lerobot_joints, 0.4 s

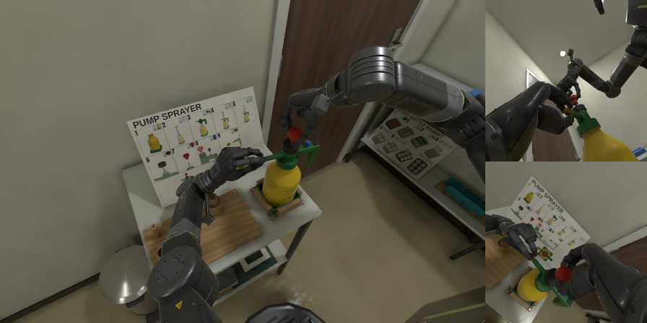R joints 84 46 -65 114 63 -88 52, 481 -159 305, 0 0 -100, 98 19 0, 29, tips 16 24 124, 24 68 125, 6 67 125, -10 43 56, -22 42 51. L joints 59 1 -77 23 14 97 59, 496 -69 220, -17 -98 2, 8 -3 -100, 10, tips 15 -34 124, 25 -60 125, 5 -58 125, -10 -43 56, -22 -41 51. Torso joints 345. Base. Camera 165 182 703, 55 -33 -76, -48 -88 3
{"right_j1.pos": 83.7, "right_j2.pos": 46.2, "right_j3.pos": -65.0, "right_j4.pos": 114.3, "right_j5.pos": 63.5, "right_j6.pos": -88.1, "right_j7.pos": 51.7, "right_grip.pos": 30, "right_thumb_x.pos": 16.2, "right_thumb_y.pos": 23.9, "right_thumb_z.pos": 123.9, "right_index_x.pos": 24.0, "right_index_y.pos": 67.9, "right_index_z.pos": 125.3, "right_middle_x.pos": 5.5, "right_middle_y.pos": 67.4, "right_middle_z.pos": 125.0, "right_ring_x.pos": -9.9, "right_ring_y.pos": 43.0, "right_ring_z.pos": 56.1, "right_little_x.pos": -22.0, "right_little_y.pos": 42.1, "right_little_z.pos": 50.7, "left_j1.pos": 58.9, "left_j2.pos": 1.2, "left_j3.pos": -76.7, "left_j4.pos": 23.5, "left_j5.pos": 13.8, "left_j6.pos": 97.3, "left_j7.pos": 58.7, "left_grip.pos": 11, "left_thumb_x.pos": 15.3, "left_thumb_y.pos": -33.9, "left_thumb_z.pos": 123.8, "left_index_x.pos": 25.2, "left_index_y.pos": -59.9, "left_index_z.pos": 125.4, "left_middle_x.pos": 5.3, "left_middle_y.pos": -58.3, "left_middle_z.pos": 124.8, "left_ring_x.pos": -10.5, "left_ring_y.pos": -43.0, "left_ring_z.pos": 55.9, "left_little_x.pos": -21.9, "left_little_y.pos": -41.4, "left_little_z.pos": 51.1, "t1.pos": 344.7, "forward.pos": 0.0, "left.pos": 0.0, "turn_left.pos": 0.0}

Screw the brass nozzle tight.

{"right_j1.pos": 83.6, "right_j2.pos": 46.2, "right_j3.pos": -65.0, "right_j4.pos": 114.4, "right_j5.pos": 63.4, "right_j6.pos": -88.1, "right_j7.pos": 51.8, "right_grip.pos": 14, "right_thumb_x.pos": 17.5, "right_thumb_y.pos": 37.0, "right_thumb_z.pos": 120.9, "right_index_x.pos": 22.9, "right_index_y.pos": 60.7, "right_index_z.pos": 123.5, "right_middle_x.pos": 6.3, "right_middle_y.pos": 61.3, "right_middle_z.pos": 122.9, "right_ring_x.pos": -10.0, "right_ring_y.pos": 43.2, "right_ring_z.pos": 56.0, "right_little_x.pos": -21.7, "right_little_y.pos": 42.1, "right_little_z.pos": 50.6, "left_j1.pos": 53.9, "left_j2.pos": 16.2, "left_j3.pos": -77.7, "left_j4.pos": 54.7, "left_j5.pos": 21.4, "left_j6.pos": 68.0, "left_j7.pos": 68.9, "left_grip.pos": 23, "left_thumb_x.pos": 15.3, "left_thumb_y.pos": -28.4, "left_thumb_z.pos": 123.8, "left_index_x.pos": 24.2, "left_index_y.pos": -65.6, "left_index_z.pos": 125.4, "left_middle_x.pos": 5.3, "left_middle_y.pos": -65.2, "left_middle_z.pos": 124.8, "left_ring_x.pos": -10.5, "left_ring_y.pos": -41.0, "left_ring_z.pos": 61.9, "left_little_x.pos": -21.9, "left_little_y.pos": -40.4, "left_little_z.pos": 54.1, "t1.pos": 345.5, "forward.pos": -0.1, "left.pos": 0.0, "turn_left.pos": 0.0}
